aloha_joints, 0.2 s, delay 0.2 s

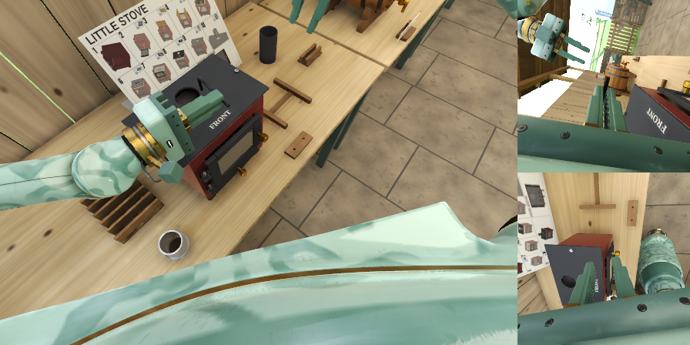R joints 84 43 -61 102 128 -125 -38, 496 -197 399, 15 15 -98, -66 -72 -22, 24. L joints 71 44 -103 123 -57 -29 44, 413 -18 336, 44 -90 1, 0 -1 -100, 4. Torso joints 402. Base. Head -14 64. Camera 106 -16 658, 43 -11 -90, -25 -97 0
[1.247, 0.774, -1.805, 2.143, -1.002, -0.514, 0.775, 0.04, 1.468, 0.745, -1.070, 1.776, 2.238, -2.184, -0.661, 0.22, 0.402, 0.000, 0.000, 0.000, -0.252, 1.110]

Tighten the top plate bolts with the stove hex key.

[1.247, 0.775, -1.805, 2.143, -1.003, -0.514, 0.775, 0.00, 1.499, 0.500, -1.128, 1.660, 2.326, -2.298, -0.927, 0.22, 0.402, 0.000, 0.000, 0.000, -0.252, 1.110]
